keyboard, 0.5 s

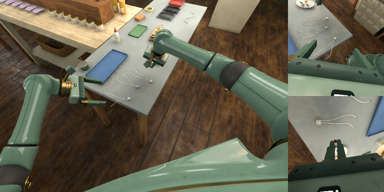R 39 501 543, -18 92 35, -90 -30 32, 9. L -192 471 338, 80 55 26, 30 1 -95, 110. Camera 587, 0 83 56, 100 0 0

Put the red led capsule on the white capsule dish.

R> d34 f5 w55 i14 q13 l8 x9
